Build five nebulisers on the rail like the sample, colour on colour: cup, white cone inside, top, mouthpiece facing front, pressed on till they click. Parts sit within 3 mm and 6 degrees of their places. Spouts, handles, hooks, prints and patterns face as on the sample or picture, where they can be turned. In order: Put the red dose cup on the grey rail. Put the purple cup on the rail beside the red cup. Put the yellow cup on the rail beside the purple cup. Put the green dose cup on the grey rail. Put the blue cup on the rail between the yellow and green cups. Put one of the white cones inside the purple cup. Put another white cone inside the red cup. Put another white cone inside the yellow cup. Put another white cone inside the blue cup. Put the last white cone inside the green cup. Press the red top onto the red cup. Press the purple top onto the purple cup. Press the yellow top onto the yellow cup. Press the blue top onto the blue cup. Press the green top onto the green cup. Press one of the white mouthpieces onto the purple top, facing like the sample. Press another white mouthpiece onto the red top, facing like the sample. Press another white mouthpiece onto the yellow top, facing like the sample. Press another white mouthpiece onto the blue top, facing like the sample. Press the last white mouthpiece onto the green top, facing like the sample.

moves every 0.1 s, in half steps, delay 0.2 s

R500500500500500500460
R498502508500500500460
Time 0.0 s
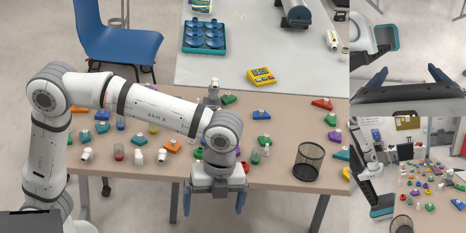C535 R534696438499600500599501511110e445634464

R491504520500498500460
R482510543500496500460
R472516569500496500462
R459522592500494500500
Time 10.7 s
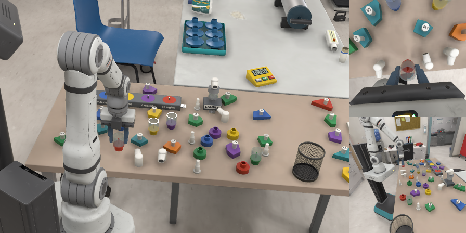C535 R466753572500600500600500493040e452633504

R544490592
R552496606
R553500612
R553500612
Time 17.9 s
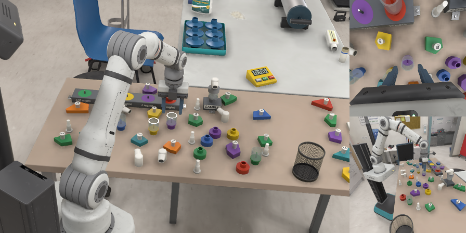C535 R512757622500600500600500494054e476652549

R500538504
R499544502
R500536500
R500520500500500500472
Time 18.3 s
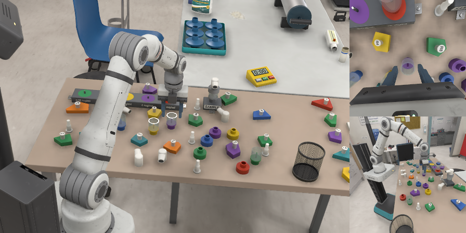C535 R512763623500600500600500494054e477654551

R500510500
hold
hold
hold
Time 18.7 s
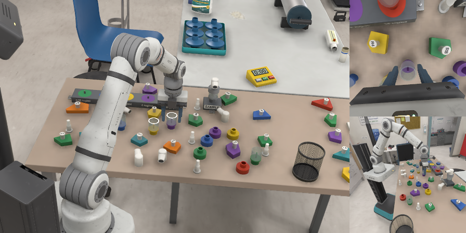C535 R512767623500600500600500494047e478656553

hold
R501488498
R501470498
R498444499
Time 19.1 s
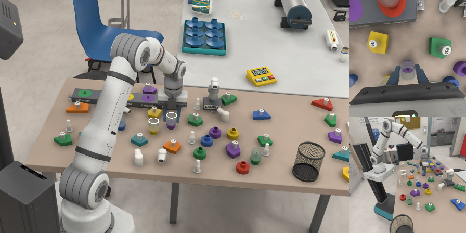C535 R512767623500600500600500494040e478656553

R497426501
R494428506
R489442519
R472462544
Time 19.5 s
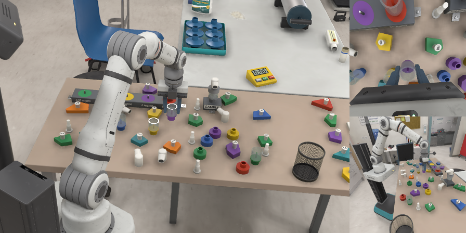C535 R512757623500600500600500494040e476653549

R454476571
R442488591
R435492604
R433498604
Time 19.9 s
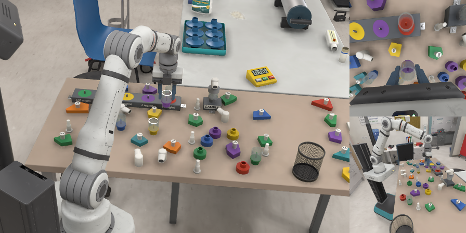C535 R506747632500600500600500494040e473654552

R436506599
R447522580
R461534559
R479534532
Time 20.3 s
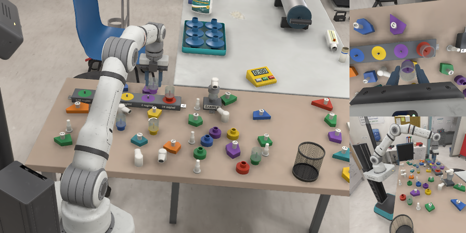C535 R491748656501600499600499494040e469666567

R493526512
R499514502
hold
hold
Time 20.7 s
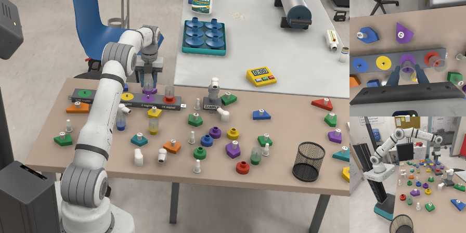C535 R487754663500600500600500494040e468674574

hold
R500504500
R500512500
R500516500
R500518500
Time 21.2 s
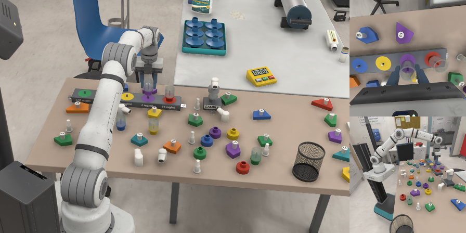C535 R487755663500600500600500494040e468674574

R499518497
R498520499
R500522500
R500524500
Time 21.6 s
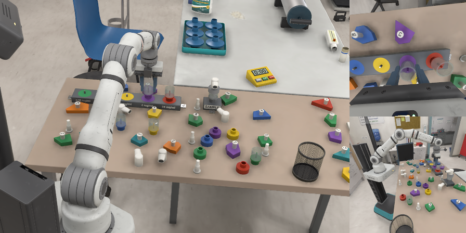C535 R487759663500600500600500494040e468675575

R500534500
R500544500
R500544500
hold
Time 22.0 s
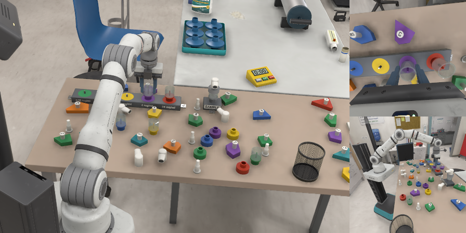C535 R487761663500600501600500494040e468676575

hold
R500524500
R500506500497502501510
R500502500497502501508
hold
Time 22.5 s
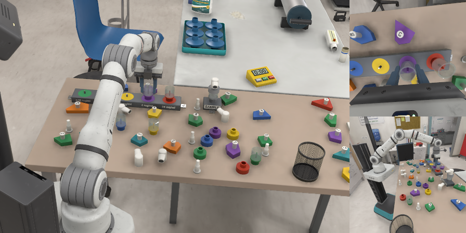C535 R487761663500600501600500494040e468676575

R500500500
R501498498500500500500
hold
hold
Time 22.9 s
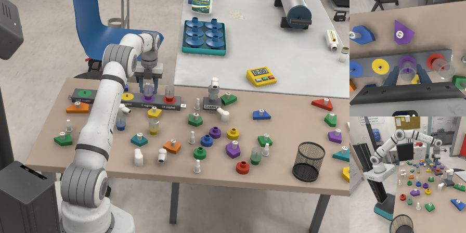C535 R487761663500600500600500494048e468676575

hold
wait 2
R498486499
R498470499
R500450493
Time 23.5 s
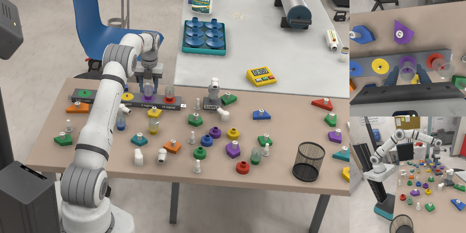C535 R487761663500600500600500494048e468676575

R503442483500500500506
R509452452
R513476417
R518496390
